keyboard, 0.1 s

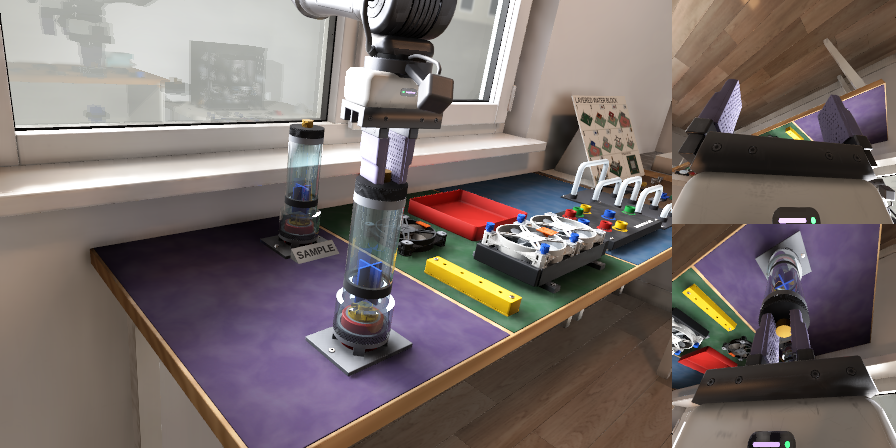R 67 130 525, 1 100 0, -91 0 -41, 17. L 364 77 195, 0 100 0, -100 0 10, 94. Base. Camera 360, 4 36 93, 99 -10 0

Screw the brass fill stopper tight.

R> e12 x17
